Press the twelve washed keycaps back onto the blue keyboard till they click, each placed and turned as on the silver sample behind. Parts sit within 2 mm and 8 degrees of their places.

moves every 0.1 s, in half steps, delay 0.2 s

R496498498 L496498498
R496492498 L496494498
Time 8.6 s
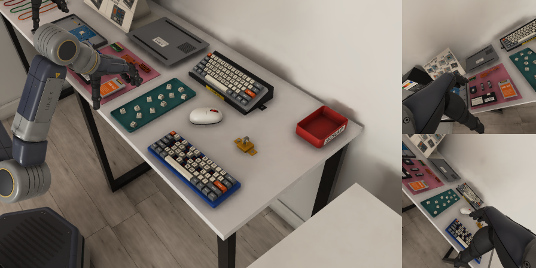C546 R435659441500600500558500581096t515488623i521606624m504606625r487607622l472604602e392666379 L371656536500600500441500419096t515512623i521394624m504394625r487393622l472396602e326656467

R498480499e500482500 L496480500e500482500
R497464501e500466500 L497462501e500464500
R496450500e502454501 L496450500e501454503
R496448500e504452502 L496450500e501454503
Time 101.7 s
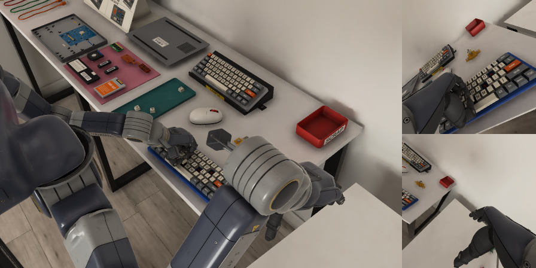C546 R529641337500600500574500567096t515488623i521606624m504606625r487607622l472604602e474649286 L474724438500600500426500433004t518467607i518442608m506455563r490457556l478459551e385695452

Lt500499499i500502499
Lt501501500i500499500m500500499r500500499l499500500
Lt500502501i499498500m500500499l500500499
Lt500504500i499496500
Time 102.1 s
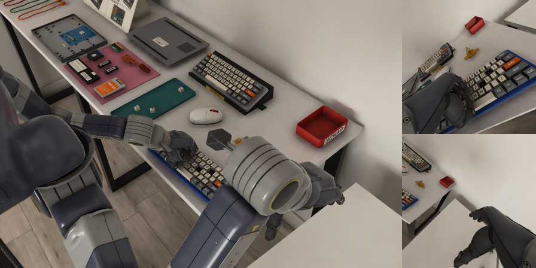C546 R529641337500600500574500567096t515488623i521606624m504606625r487607622l472604602e474649286 L474726438500600500426500433004t517467607i518442608m506455564r490457557l478459552e384695451

Lt500504500i499494499m500501504r500502502l501500501
Lt500502499m500501506r500501504l501502505
L497500501r500503505l501501504
Lm500500506r500501506l501502504
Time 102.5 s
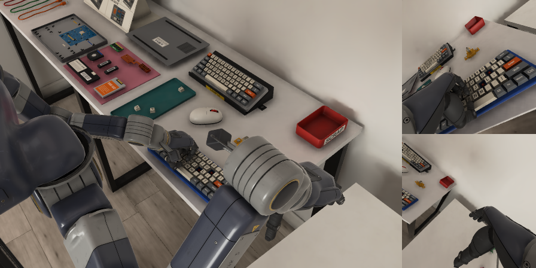C546 R529641337500600500574500567096t515488623i521606624m504606625r487607622l472604602e474649286 L474726438500600500426500433010t518471607i518437608m506455565r490458557l478459551e384695451

Lm500500505l500501504
Lt500498500i500502500m500501505r500500505l500501505
L496492498t500495500i501505500l500500503
L496486500m500500502
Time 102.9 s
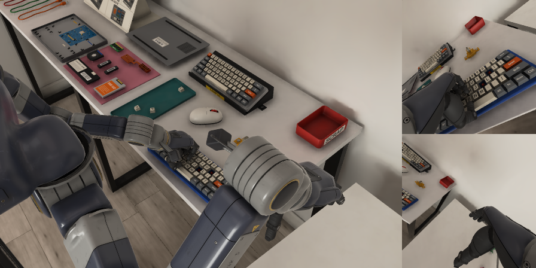C546 R529641337500600500574500567096t515488623i521606624m504606625r487607622l472604602e474649286 L474726438500600500426500433010t518471606i517435608m506456572r490460563l478461557e384695451

L494480504i501505500
L492474509i500505500
L492478509t500499500i500505500
L494488504t500498500i500505500
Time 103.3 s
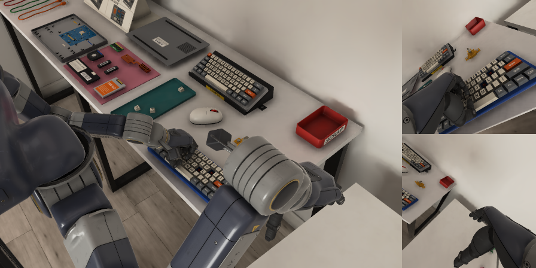C546 R529641337500600500574500567096t515488623i521606624m504606625r487607622l472604602e474649286 L474723438500600500426500433003t518466606i519440608m506456574r490460566l478461559e385695452

Lt500497500i501505500
Lt500497500i501505500
Lt500497500
Lt500497500
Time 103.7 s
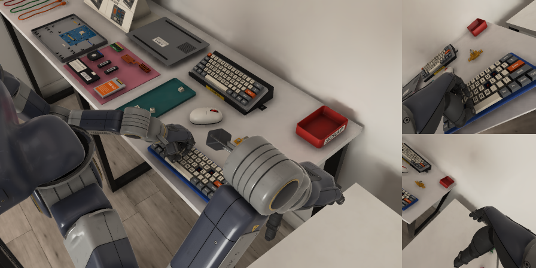C546 R528641337500600500574500567096t515488623i521606624m504606625r487607622l472604602e474649286 L473721439500600500426500433000t518464606i519446608m506456574r490460566l478461559e384695452

Lt500496500
L498508499t500496500
L501520498t500498500
L502522496t500498498i500503498m500500499r500500499l500500499
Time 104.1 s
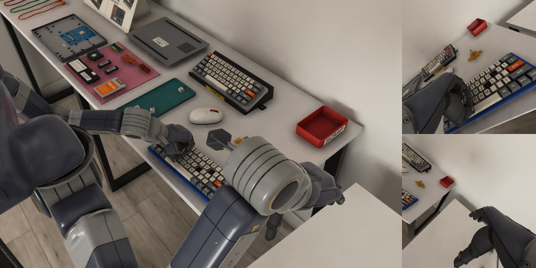C546 R529641337500600500574500567096t515488623i521606624m504606625r487607622l472604602e474649286 L473722439500600500426500433000t518460607i519448608m506456574r490460566l478461559e384695452

L499518497m500500497r500500497l501499498
L498514499l501500497
L497510501m500500497r500500497
L496504500500490500500m500500497r500499498l500500498
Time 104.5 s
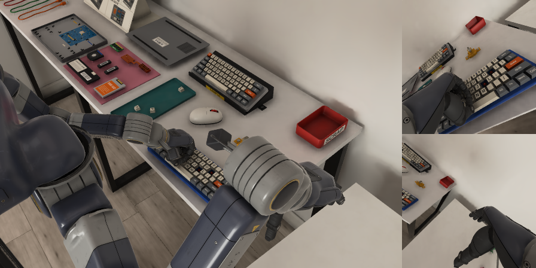C546 R529641337500600500574500567096t515488623i521606624m504606625r487607622l472604602e474649286 L474726439500600500426500433000t517460606i519449608m506456572r490460564l479460558e383696451

L496504500500478500500m500500497
L496508500500482500500r499499498l500499499
L497514501500492500500
L496518498
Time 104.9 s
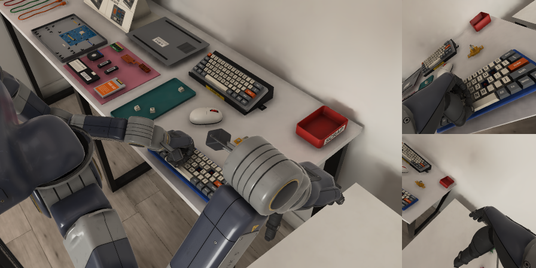C546 R528641337500600500574500567096t515488623i521606624m504606625r487607622l472604602e474649286 L474726439501600500433501425000t517460605i519449607m507456569r490459561l479460556e385695450

L496524500
L496524500
hold
hold
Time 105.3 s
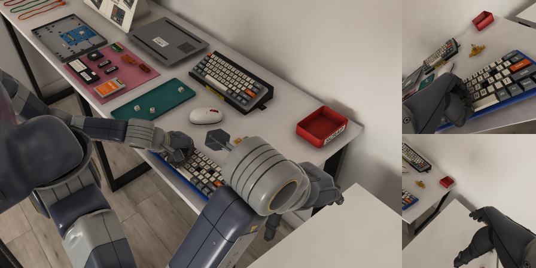C546 R528641337500600500574500567096t515488623i521606624m504606625r487607622l472604602e474649286 L474727439502600500434502425000t517461604i520450605m507456569r490459561l479460555e385695450

L496494498
L494468499e516490513
L492456508500506500500t500501501i499498501m500500501r500500501l500500501
L481462520500516500500t500507501i499491501m500501503r500501503l500500502
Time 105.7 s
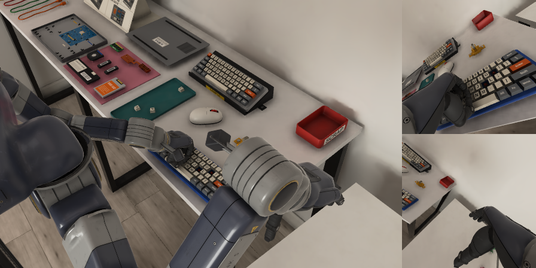C546 R529642337500600500574500567096t515488623i521606624m504606625r487607622l472604602e474649286 L473724439500600500434500425000t517461606i519449607m507456569r490459561l479460555e386695451

L458476543499534502500t500510501i498486501m500500505r501502504e432524482
L439486565500550500500t500510501i498488500m500501504l500500502
L431492575500558500500t500506501i499493500m500500502r500500502l500500502
L432494577502562501500t500503500m500500501r500500502
